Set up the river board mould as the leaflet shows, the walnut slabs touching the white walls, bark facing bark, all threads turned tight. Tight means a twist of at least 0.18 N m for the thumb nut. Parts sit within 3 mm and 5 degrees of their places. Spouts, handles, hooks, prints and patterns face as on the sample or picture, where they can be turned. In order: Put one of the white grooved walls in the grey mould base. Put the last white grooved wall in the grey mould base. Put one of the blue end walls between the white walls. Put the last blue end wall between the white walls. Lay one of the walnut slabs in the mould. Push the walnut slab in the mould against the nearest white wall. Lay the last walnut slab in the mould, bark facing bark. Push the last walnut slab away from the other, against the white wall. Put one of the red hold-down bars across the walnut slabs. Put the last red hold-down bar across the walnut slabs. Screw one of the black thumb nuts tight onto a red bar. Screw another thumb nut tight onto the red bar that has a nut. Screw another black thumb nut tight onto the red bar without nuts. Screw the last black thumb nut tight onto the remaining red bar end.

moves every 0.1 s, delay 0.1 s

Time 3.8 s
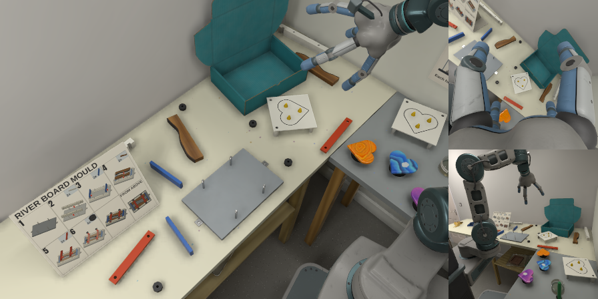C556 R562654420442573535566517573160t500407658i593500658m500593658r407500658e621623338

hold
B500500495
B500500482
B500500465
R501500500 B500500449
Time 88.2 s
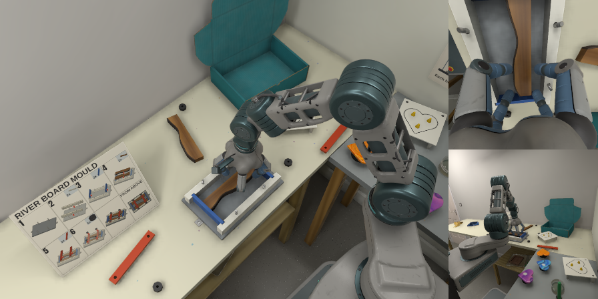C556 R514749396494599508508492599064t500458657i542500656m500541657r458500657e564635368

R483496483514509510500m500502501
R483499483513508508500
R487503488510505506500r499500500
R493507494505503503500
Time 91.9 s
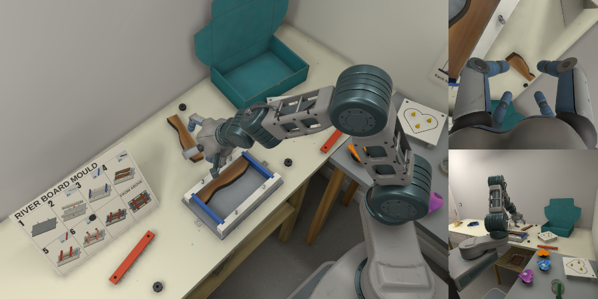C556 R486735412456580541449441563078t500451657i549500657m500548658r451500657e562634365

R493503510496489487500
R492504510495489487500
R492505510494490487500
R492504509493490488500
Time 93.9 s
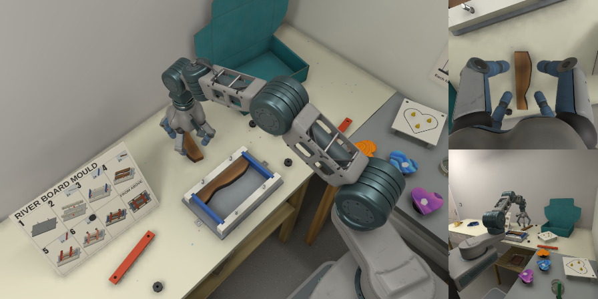C556 R475748425500600500404500526078t500451657i549500657m500549658r451500657e531661384

R500520500t500512500i488500500m500488500r511500500
R500514500t500512500m500488500r511500500e500508502
R501507500t500502500i496500500m500496499r504500500e502505501
Rt500505498i491500498m500490497r509500498
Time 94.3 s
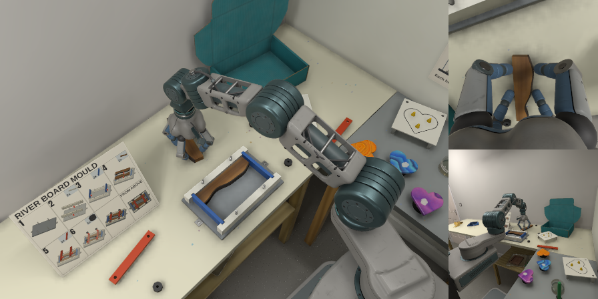C556 R475756425500600500404500527060t500461658i540500657m500539658r460500657e530665385

Rt500511496i482500494m500482493r517500494
Rt500514495i478500492m500478492r521500492
hold
Rm500480493
hold
Rr519500494
hold
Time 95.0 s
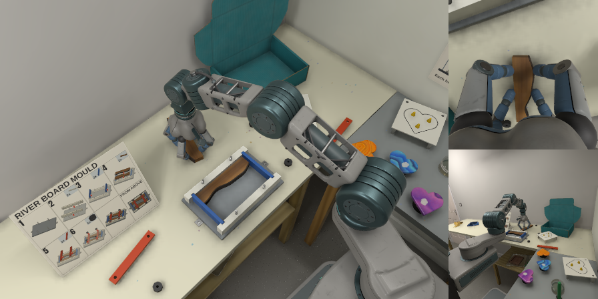C556 R475757425500600500404500527057t500462656i539500657m500538657r462500657e530666386

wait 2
Rt500506498i489500497m500490497r510500497
R500501500t500499500i499500500m500499500r500500499
Rt500498500i502500500m500502500r498500500
Ri502500500m500502500
Rr499500500
R500502500
Rt500503500i492500499m500493499r506500499
Rt500509498i483500495m500484495r515500496
Rt500514496i477500492m500477492r522500493
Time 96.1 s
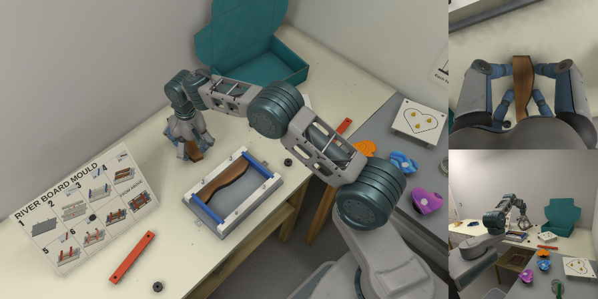C556 R476757425500600500404500527060t500461656i541500657m500539657r461500656e530666386

hold
Rt500512496
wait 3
R500495500500501500500
R500484500500502500500
R501473497500507500500
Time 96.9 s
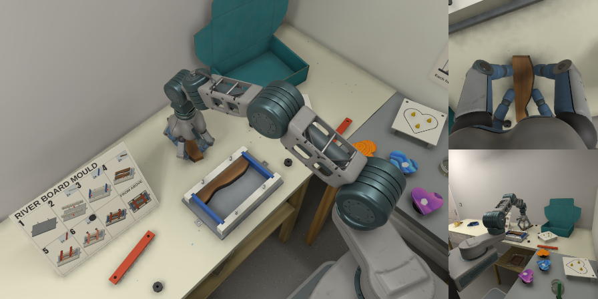C556 R476756425500600500404500528055t500463656i539500657m500537656r463500656e530666385

R504465493500513500500
R507465487500517501500
R510470482500519501500
R513478478499519500500
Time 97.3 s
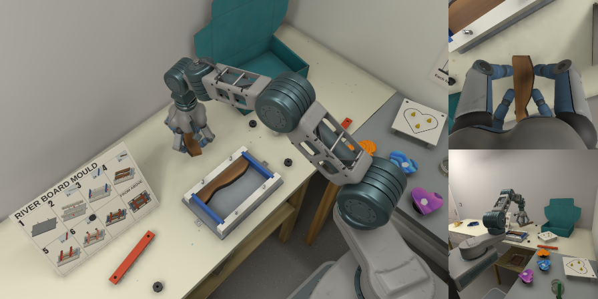C556 R477743422499600500410499543055t500463656i539500657m500537656r463500656e534656382

R513484475499518500500
R514490474499519500500
R515494473499519500500
R515497473499519500500
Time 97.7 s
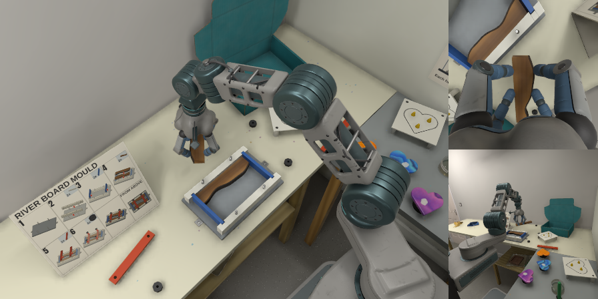C556 R484736411498600500428499570055t500463656i539500656m500537656r463500656e541645376

R515498473499518500500e517486488
R515499473499518500500
R515500473499519500500
R514500472499519500500
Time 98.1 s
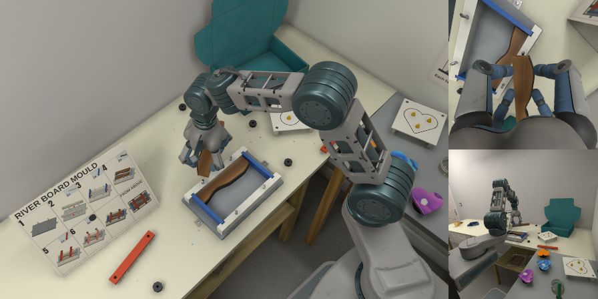C556 R491735400498600500450499587055t500463656i539500656m500537656r463500656e549638371

R515500472499519500500
R516502472499519500500
R517504470498519500500
R516509471498518500500
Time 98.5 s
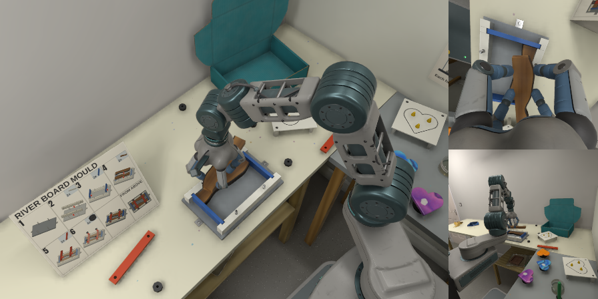C556 R498736387497600499477500597055t500463656i539500656m500537656r463500656e555633365

R515514474499517500500
R511517480499513500500
R506516489499508499500
R502511497500504499500
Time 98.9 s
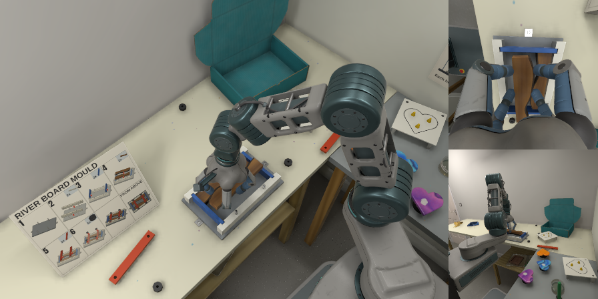C556 R503742378497600498499502600055t500463656i539500656m500537656r463500656e558630361

hold
hold
hold
hold
hold
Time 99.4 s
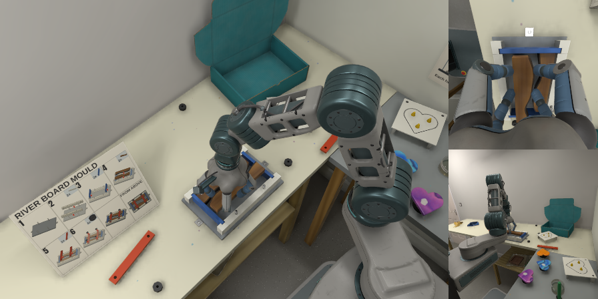C556 R504744377498600498501502600055t500463656i539500656m500537656r463500656e556631361

R499502499
R499504499
R500504500
R501504501
R501505501
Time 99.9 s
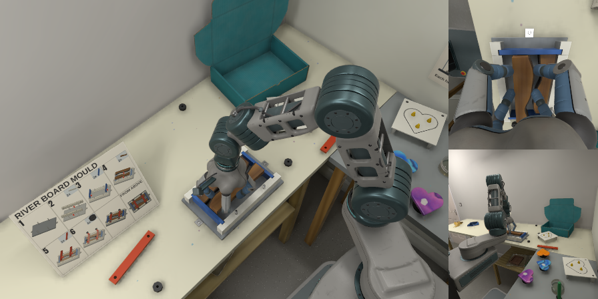C556 R503746377498600498501502600055t500463656i539500656m500537656r463500656e555632362

R501505501499500500500
R501504500
R500504500499499499500
R500505499498499498500
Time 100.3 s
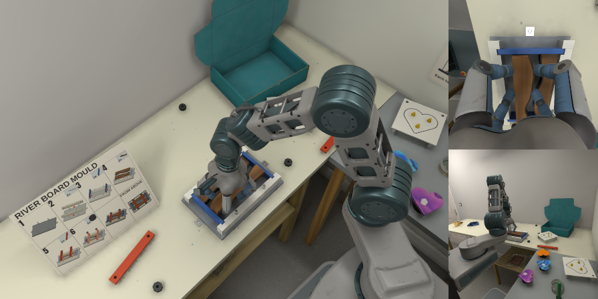C556 R504748378498600498501503600055t500463656i539500656m500537656r463500656e554632362

R499505499498500498500
R500505499
R500505500
R500505500
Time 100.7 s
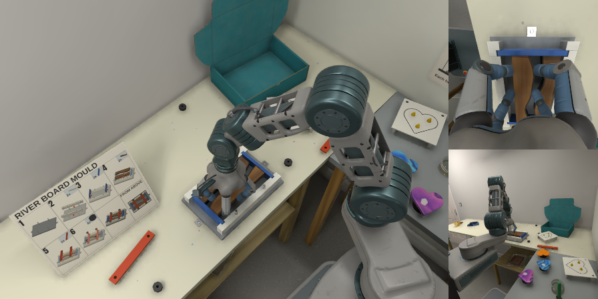C556 R504750377500600495501505600055t500463656i539500656m500537656r463500656e552634363

R500505500
R500505500
R500505500
hold
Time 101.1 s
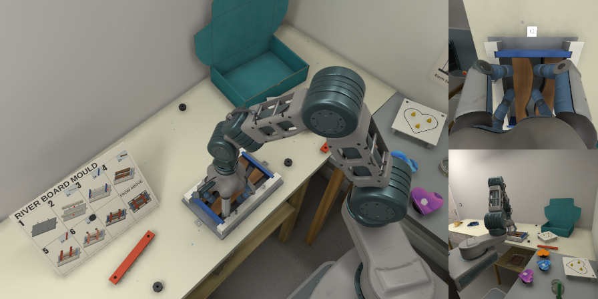C556 R504752377500600495501505600055t500463656i539500656m500537656r463500656e551635364

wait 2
Rt500506498i489500497m500489497r510500497
R501500500t500499500i501500500m500499500r500500499
Rt500499500i501500500m500501500r499500500
hold
R500499500
R500498500
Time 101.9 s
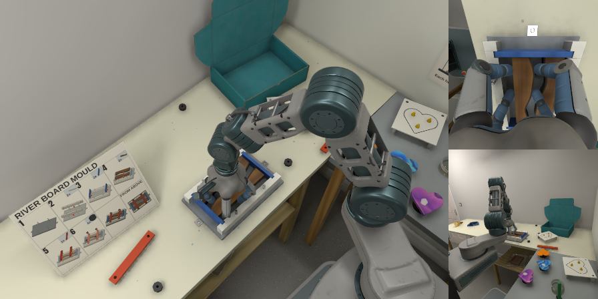C556 R504753377500600496500504600059t500461656i541500657m500539657r461500656e550635364

R500496500t500499500i501500500m500501500r499500500
R500494500t500498500
R500493500r499500500
R501493500r499500500
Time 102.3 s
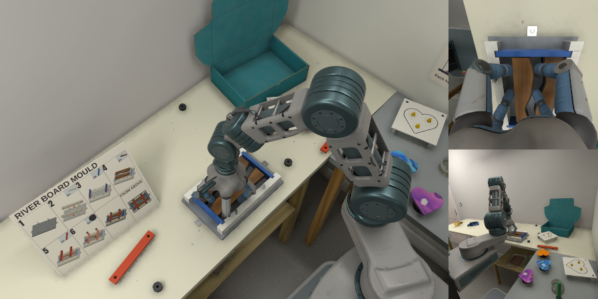C556 R504752377500600495501505600061t500460656i542500657m500540657r460500656e551634364

R500494500
R500497500m500501500r499500500
Rt500499501m500502501r498500501
Rt500498501i501500501
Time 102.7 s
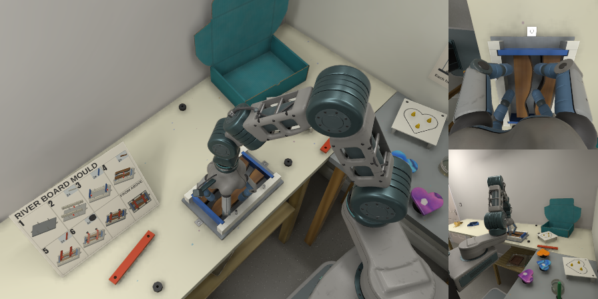C556 R504749377500600495501505600062t500459656i542500657m500540657r459500656e552633363

Rr498500501
R500499500498501498500m500501500
R500498501496503495500m500501500
R500497502496504494500t500499500
R501497502496505493500
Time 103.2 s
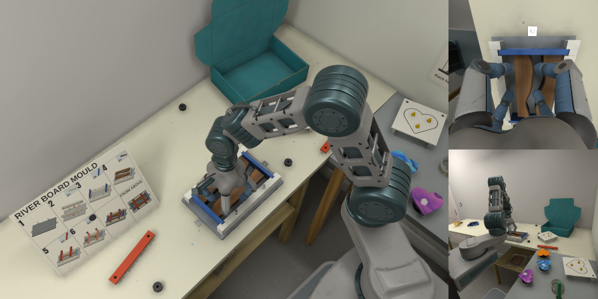C556 R504749377503600493503507600066t500457657i543500658m500543658r457500657e551634364

R504496505493506492500
R509496510490508491500
R513497515488510491500
R515499516488510492500
